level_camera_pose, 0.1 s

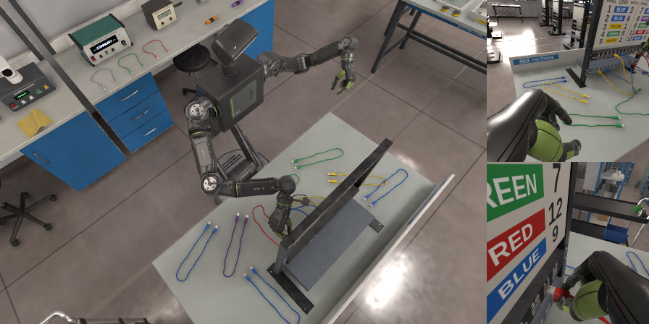R 114 1119 284, 34 86 -39, -70 -5 -71, 2, tips 15 35 125, 16 59 126, 7 45 62, -11 43 56, -22 42 51. L 407 1035 990, -53 77 -36, -56 0 83, 14, tips 15 -27 124, 15 -67 126, 6 -43 74, -10 -41 66, -22 -40 59. Base. Camera 1322, -5 87 49, 100 6 0
R528780321534586461430495429002t500500500i500500500m500500500r500500500l500500500 L602759497447577464444500583014t500500500i500500500m500500500r500500500l500500500 B500500500

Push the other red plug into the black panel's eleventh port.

R529780321534586461430495429000t501513496i502486496
